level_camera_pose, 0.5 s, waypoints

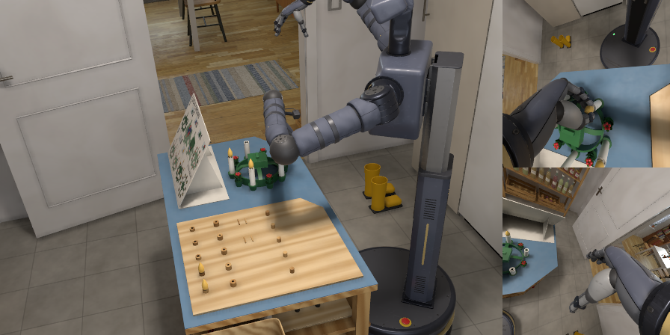R 104 680 2013, 0 100 0, -93 0 36, 96, tips 15 -12 123, 21 106 124, 4 106 125, -13 107 122, -28 104 102. L 32 1037 1711, -29 90 -32, -61 -43 -66, 13, tips 15 -32 124, 24 -58 126, 7 -61 126, -10 -41 57, -21 -41 52. Base. Camera 1161, -4 54 84, 100 8 0
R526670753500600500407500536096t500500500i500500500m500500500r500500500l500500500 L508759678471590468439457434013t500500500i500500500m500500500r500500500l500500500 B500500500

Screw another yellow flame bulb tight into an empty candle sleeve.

L508759677458590512413457525000t501487496i499506498m500506497r500498498l500499499
